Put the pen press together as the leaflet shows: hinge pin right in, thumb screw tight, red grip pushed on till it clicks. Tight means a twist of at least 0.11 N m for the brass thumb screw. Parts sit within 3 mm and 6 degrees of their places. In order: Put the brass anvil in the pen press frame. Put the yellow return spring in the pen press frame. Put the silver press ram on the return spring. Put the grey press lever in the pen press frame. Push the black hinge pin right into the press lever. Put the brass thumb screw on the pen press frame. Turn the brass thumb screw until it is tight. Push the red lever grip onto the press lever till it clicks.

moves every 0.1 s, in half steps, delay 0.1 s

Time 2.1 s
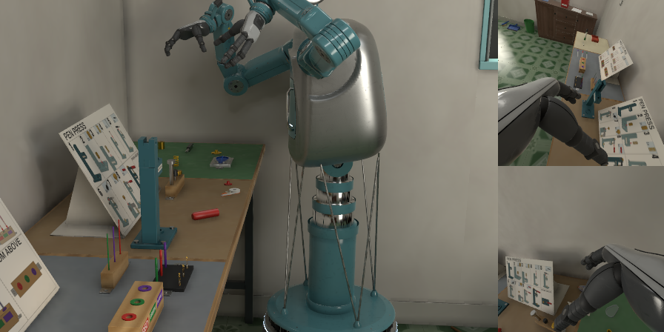C515 R451558839497561421400504507096t515488623i521606624m504606625e491592908 L483548724422562504478467592096t515512623i521394624m504394625e554540695

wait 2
R501498496496500499500
R503496488488500497500e502506499
R508492479481498493500e504508499
R512490474474498490500e507512498
R516484467467498486500e508516494
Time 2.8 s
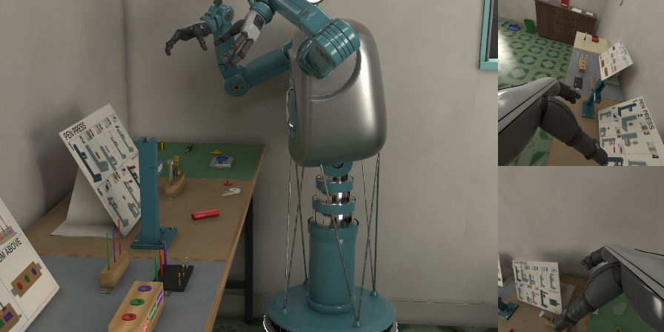C515 R452556836499554416401508506096t515488623i521606624m504606625e491593907 L483548724422562504478467592096t515512623i521394624m504394625e554540695

R519480464459496482500e509520492
R524474461453494476500e511522491
R528468460446494470500e515526492
R532462461440492464500e517528490
R535456466433488458500e520532489
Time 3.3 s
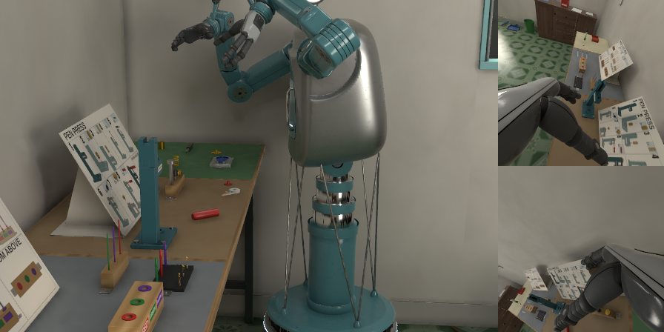C515 R458548825510514402404529495096t515488623i521606624m504606625e494598905 L483548724422562504478467592096t515512623i521394624m504394625e554540695

R537448473427484450500e522534490
R536440483423480442500e522534488
R534434497419474435500e525534486
R530430513414468429500e527534487
R518428530411460424500e529532487
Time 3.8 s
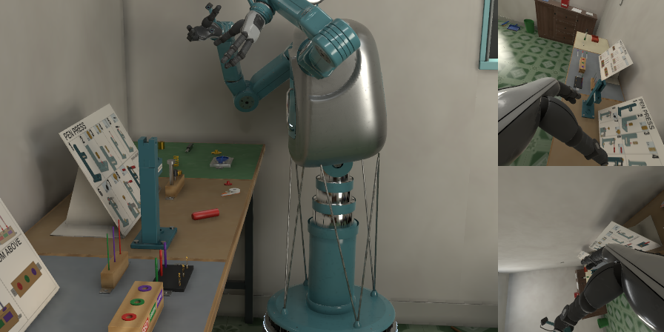C515 R468530821515443419432553450096t515488623i521606624m504606625e499606902 L483548724422562504478467592096t515512623i521394624m504394625e554540695

R507430548408454421500e529530487
R491438566408450421500e527528487
R477450579408448423500e524526488
R461462591405444425500e524524488
R449480598402442428500e524520488
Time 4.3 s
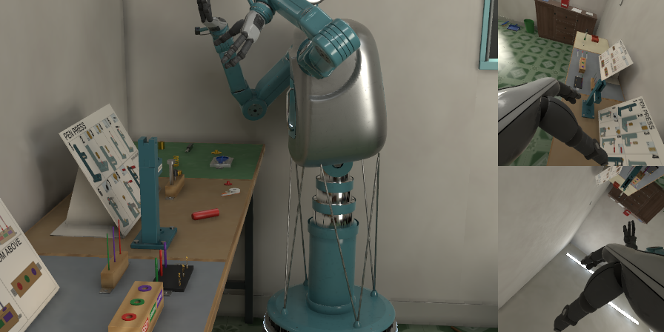C515 R465512840477404487495514401096t515488623i521606624m504606625e506613899 L483548724422562504478467592096t515512623i521394624m504394625e554540695

R437502603399442431500e522520490
R430524605398444435500e522520490
R425546601396446441500e522518488
R425566595395450447500e523516486
R429586586394456451500e521516485
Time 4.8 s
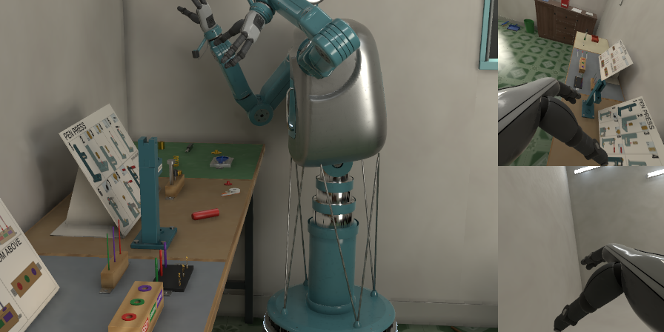C515 R445519868422448533524425438096t515488623i521606624m504606625e512618897 L483548724422562504478467592096t515512623i521394624m504394625e554540695

R434602577393462452500e520516487
R441616566396468457500e520514489
R453626555399476460500e520514489
R464630544402484463500e518512489
R475630535406492465500e516510488
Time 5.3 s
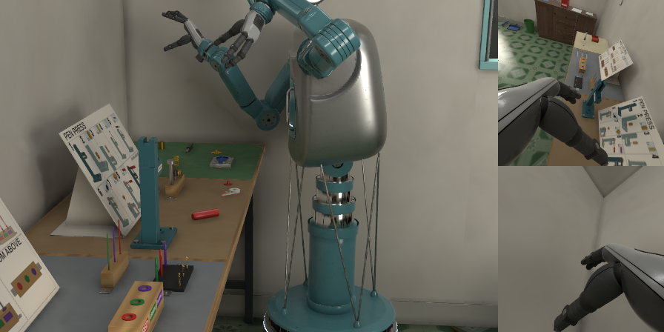C515 R430550885404513523494405530096t515488623i521606624m504606625e517622895 L483548724422562504478467592096t515512623i521394624m504394625e554540695

R486628525412500466500e515508490
R497624516420506468500e513508491
R507616510429510471500e513508491
R513608506437512473500e513508491
R518594501445514476500e510504493
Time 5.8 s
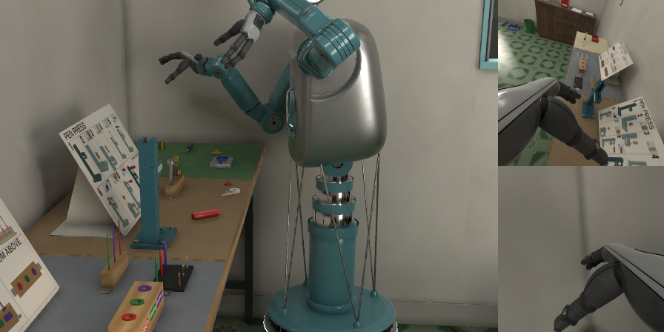C515 R429584889412548502476453585096t515488623i521606624m504606625e522625893 L483548724422562504478467592096t515512623i521394624m504394625e554540695

R521584498453516476500e508504494
R524570496461516478500e506502495
R522558496468514482500e506502495
R518546497475510485500e506502495
R515534498482508489500e503502497
